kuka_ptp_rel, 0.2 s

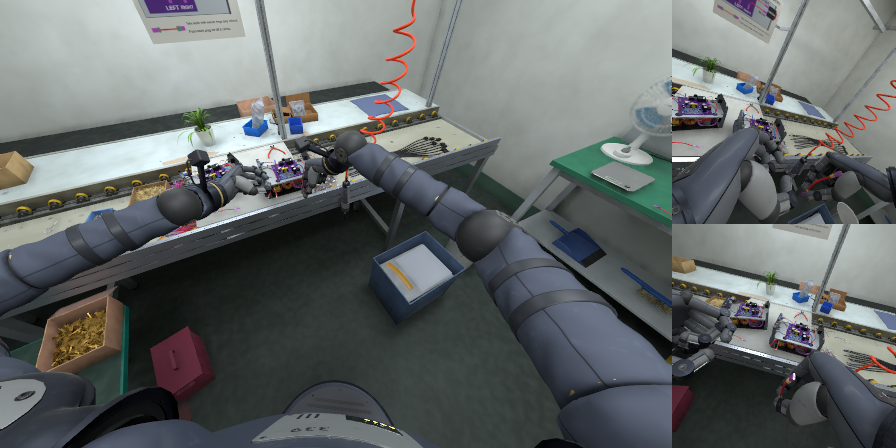R joints 72 3 -69 65 65 -58 41, 621 147 313, -21 37 -90, 91 42 -4, 0, tips 14 39 124, 17 55 125, 7 45 63, -10 43 56, -22 42 51. L joints 45 71 -55 118 28 -28 124, 585 228 371, 43 -79 -44, -88 -48 0, 8, tips 18 -30 107, 18 -63 108, 6 -44 74, -9 -40 66, -21 -39 60. Torso joints 760. Base. Head 6 49. Camera 128 8 744, 66 7 -75, 10 -100 0

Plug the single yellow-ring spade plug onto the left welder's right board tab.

R: PTP_REL {A1 0.00, A2 0.05, A3 -0.02, A4 0.19, A5 -0.08, A6 -0.04, A7 0.15}
L: PTP_REL {A1 -0.07, A2 0.10, A3 0.06, A4 0.12, A5 -0.08, A6 0.01, A7 0.11}
L: GRIP(9.1)
SET_base({forward 4.5, left 0.0, turn_left 0.36})
